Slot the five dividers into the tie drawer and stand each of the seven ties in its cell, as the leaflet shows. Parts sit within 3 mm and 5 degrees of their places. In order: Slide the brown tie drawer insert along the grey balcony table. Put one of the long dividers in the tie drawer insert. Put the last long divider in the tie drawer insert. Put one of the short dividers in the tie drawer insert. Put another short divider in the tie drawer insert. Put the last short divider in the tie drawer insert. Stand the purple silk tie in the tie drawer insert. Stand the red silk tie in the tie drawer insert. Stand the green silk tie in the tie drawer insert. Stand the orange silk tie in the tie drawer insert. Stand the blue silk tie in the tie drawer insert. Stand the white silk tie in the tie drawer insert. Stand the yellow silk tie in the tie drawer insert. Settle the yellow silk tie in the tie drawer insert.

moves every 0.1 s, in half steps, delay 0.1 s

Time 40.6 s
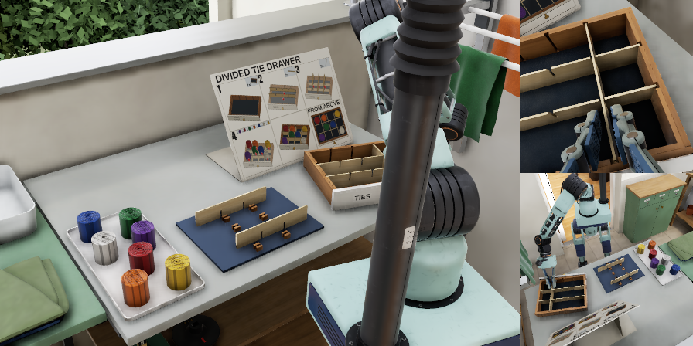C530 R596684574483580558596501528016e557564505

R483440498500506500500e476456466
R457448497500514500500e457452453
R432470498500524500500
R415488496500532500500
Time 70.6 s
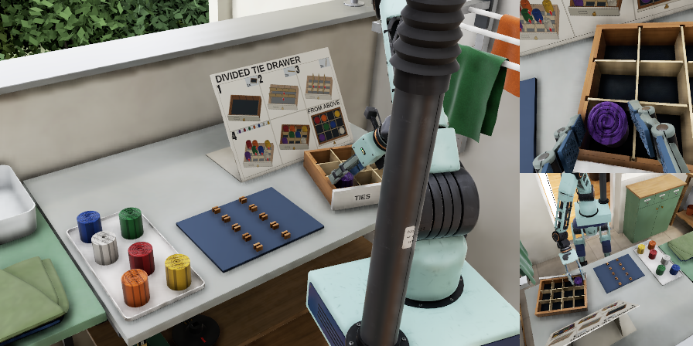C530 R558679561463579549581502559066e560547491

hold
R499484498
R495454496
R477444483501496502500
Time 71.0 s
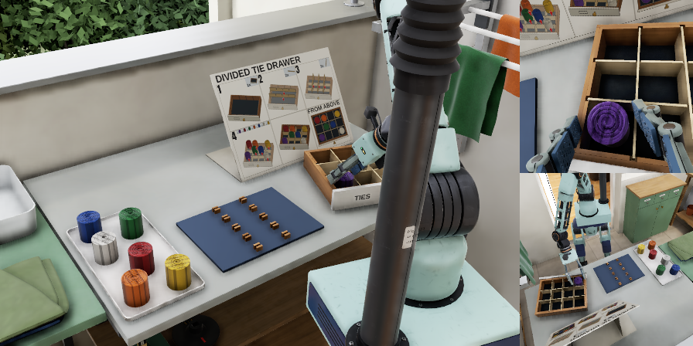C530 R557677561463579549581502559068e560546490

R445460465501488502500
R421482451500484500500
R413496444500482500500
R408502440500482500500
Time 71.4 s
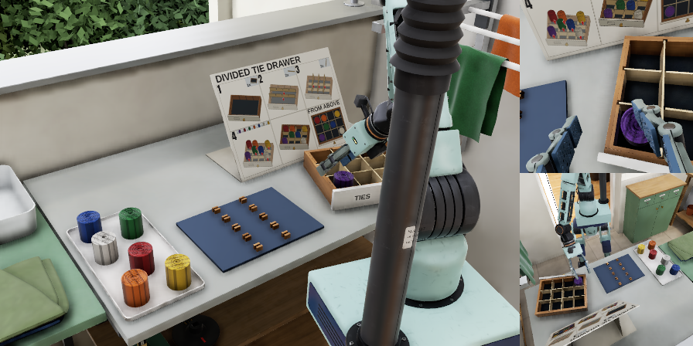C530 R547669554459578547577502564068e559538480

R411504441500482500500e470490476
R410504439498482501500e469492478
R408504440499482503500e472494479
R408504440501482502500
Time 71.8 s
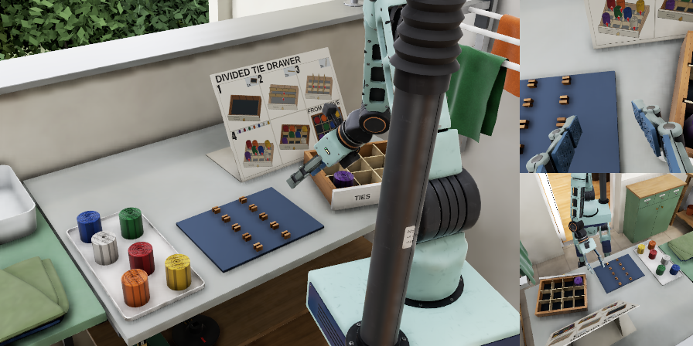C530 R527669541453578541567501574068e553535474

R410504439500482500500
R410504439498482501500
R408504440499482503500
R411504441501482502500
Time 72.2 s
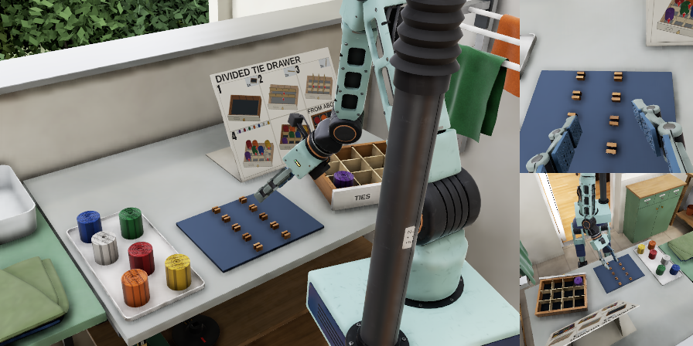C530 R508670527448578535557501582068e547534469

R411502441500480500500
R410502439500480500500
R408502440501482502500
R411504441499484503500e459506480
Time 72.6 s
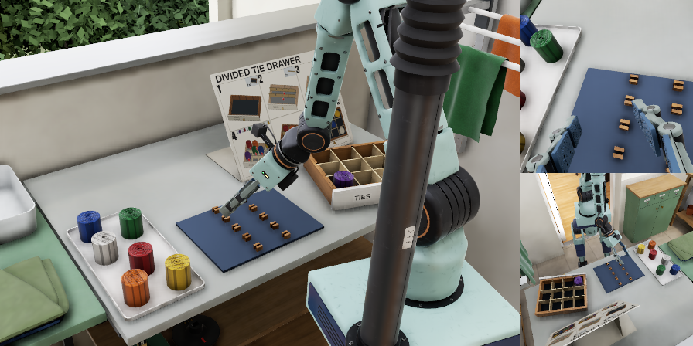C530 R488670514443578527545501590068e540534465

R410504439499482503500
R410502439501482502500
R411502441500482500500
R410502439500482500500
